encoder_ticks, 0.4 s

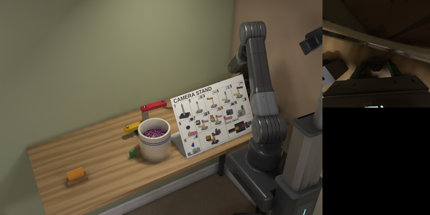R joints 18 56 81 -11 38 56, 577 -265 20, 6 -14 -99, -91 -41 0, 63. Torso joints 515. Base. Camera -786 801 1191, 75 -29 -60, -39 -92 -5
2255,2684,2964,1923,2480,2687,63,515,0,0,2048

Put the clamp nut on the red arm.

2255,2684,2963,1924,2482,2686,23,515,0,0,2048
